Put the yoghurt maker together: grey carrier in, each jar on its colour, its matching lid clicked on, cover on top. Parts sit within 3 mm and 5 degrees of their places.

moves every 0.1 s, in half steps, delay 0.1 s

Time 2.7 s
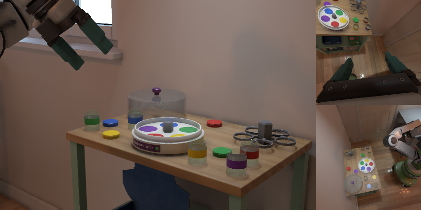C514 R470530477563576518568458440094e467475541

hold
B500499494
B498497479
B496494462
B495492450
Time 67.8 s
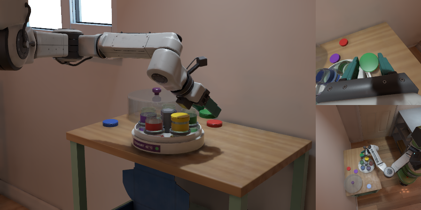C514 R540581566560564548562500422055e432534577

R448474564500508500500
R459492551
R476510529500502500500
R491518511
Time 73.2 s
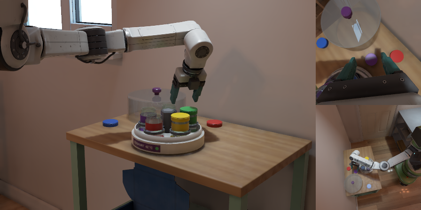C514 R524587615483587547594500533072e452533571

R500516500500500500500
R498508500
R500502498
hold
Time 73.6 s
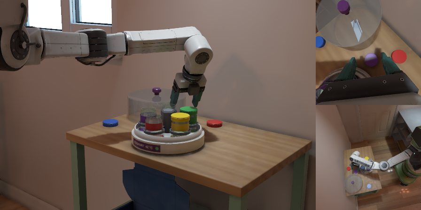C514 R524592615483587547594500534072e453534571

hold
hold
R500518502
R500540504
R501562506
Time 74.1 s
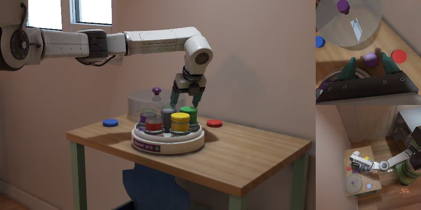C514 R524593615483587547594500534072e453535570

R501568508
R503558506
R501538504500500500472
R500522502
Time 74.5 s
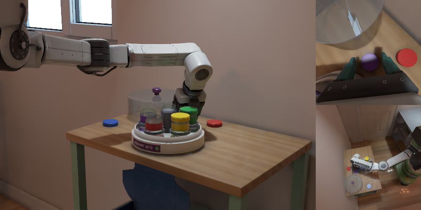C514 R524606617483587547594500534072e455542568

R500512500
R500504500
hold
hold
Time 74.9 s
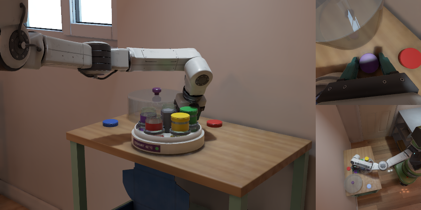C514 R525609617483587547594500534060e456543567

hold
hold
R500480500
R500458500
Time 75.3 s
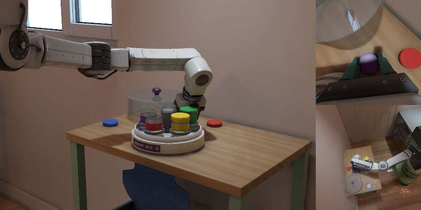C514 R525609617483587547594500534054e456543567

R500428500
R498408498
R489396491e478446517
R477400477500502500500e465446522
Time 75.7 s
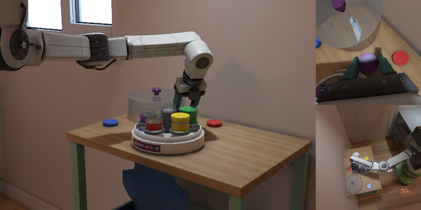C514 R524593617483587547594500534054e454537570

R459420455500510500500e434462528
R441444436500520500500e416478530
R429466425500524500500
R427478420498526502500
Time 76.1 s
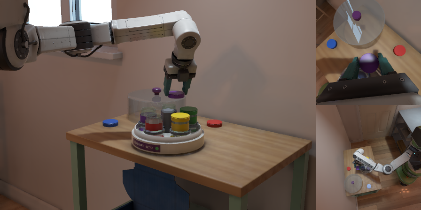C514 R515578607489586549597499524054e441529575

R427486419498528502500e409476515
R427490420498526502500e416462512
R434500429498520500500e431458506
R451514444498512502500e455476503
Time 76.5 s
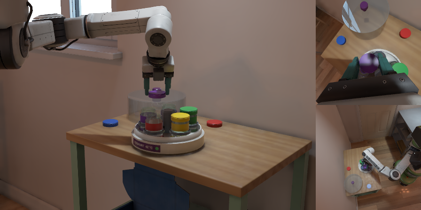C514 R500575590498586551600499505054e422524579

R472520466498506502500e480492500
R490526487
R496520498
R500506500
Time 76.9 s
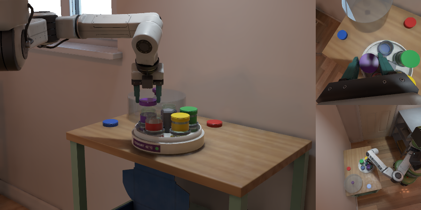C514 R494579584499587550600500501054e416522579

hold
hold
hold
R500510500
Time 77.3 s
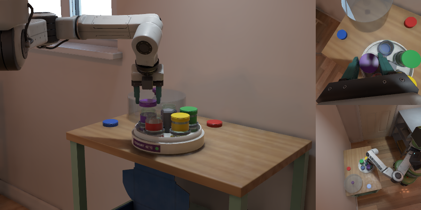C514 R494580584499587550600500501054e416523579

R500522500
R500528500
R500526498
R500526498
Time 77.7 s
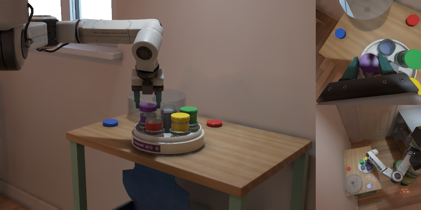C514 R494584584499587550600500501054e416525579

R500524500
R500524500500500500500
hold
R498522498
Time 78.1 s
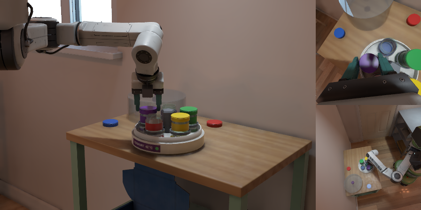C514 R494586585499586551600500502055e416526579

hold
hold
R498512498
R498504498498502500510
R500502498498502500508
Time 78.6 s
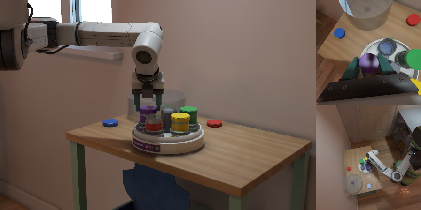C514 R494586584500586551600500502054e416526579

hold
hold
R498500500
hold
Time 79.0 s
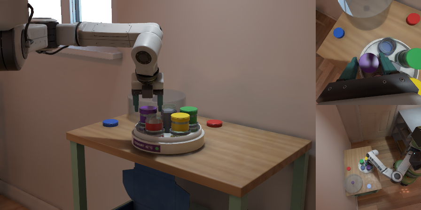C514 R495586584500586551600499501062e416527579

hold
Re500516498
Re496534498
Re499540496
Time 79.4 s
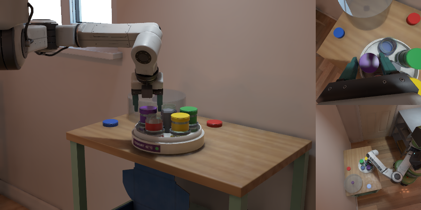C514 R494586584500586550600500501062e415528579

R500492500
R500474500
R491458507
R475452519504504500500
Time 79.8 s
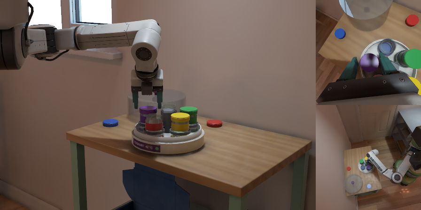C514 R494583584500586550600499501062e415532578

R455466535510510501509e440500497
R437496553516518500500e409534487
R428524562520524498500
R424532563523526497500
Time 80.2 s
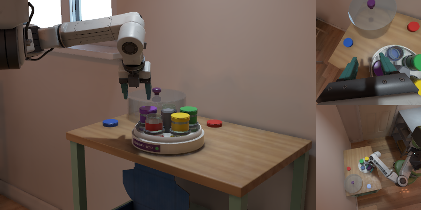C514 R486578591504583556600500494062e403532577

R426532563523528495500
R426534563523528495500
R428536562523526495500
R430540560521524493500
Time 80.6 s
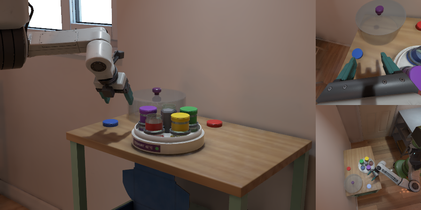C514 R468586607520571567596500472071e377536569

R443548555515518494500
R462554546
R484552532
R494538519
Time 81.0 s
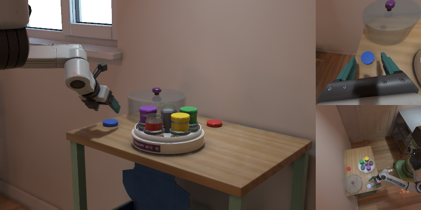C514 R458595616529564571592500462071e361540559

R499524508500500500500
R501512504
R502506502
hold
